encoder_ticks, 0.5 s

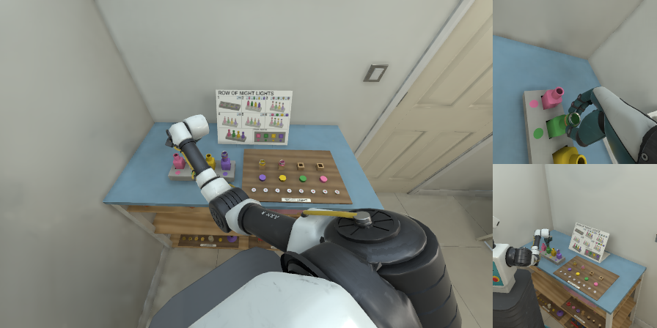R joints 43 -12 67 -5 -73 -7, 654 -106 138, 2 0 -100, 98 21 2, 22, tips 15 27 124, 24 64 125, 6 65 125, -10 42 56, -22 42 51. Torso joints 440. Base. Head -32 49. Camera 56 -42 680, 56 -34 -76, -52 -85 0
2539,1910,2813,1993,1217,1967,22,15,27,124,24,64,125,6,65,125,-10,42,56,-22,42,51,440,0,0,2048,1689,2605

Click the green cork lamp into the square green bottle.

2537,1912,2810,1994,1212,1967,8,17,59,111,21,47,120,6,52,119,-11,43,55,-22,42,51,440,0,0,2048,1689,2605
